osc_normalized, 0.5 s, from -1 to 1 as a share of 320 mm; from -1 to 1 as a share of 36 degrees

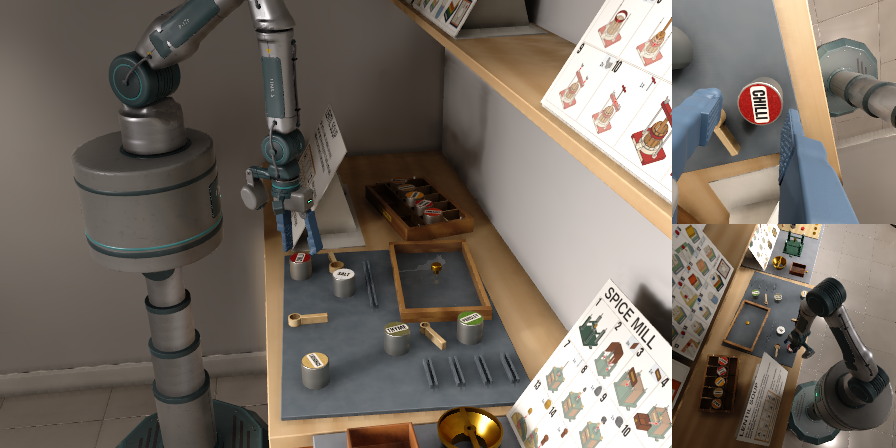R 341 -197 82, -1 0 -100, -83 56 1, 62. Base. Camera 323 -1680 847, 8 90 -43, 99 -10 -4

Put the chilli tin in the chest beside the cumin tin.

[0.003, -0.003, -0.070, 0.000, 0.000, 0.000, -0.37, 0.000, 0.000, 0.000]
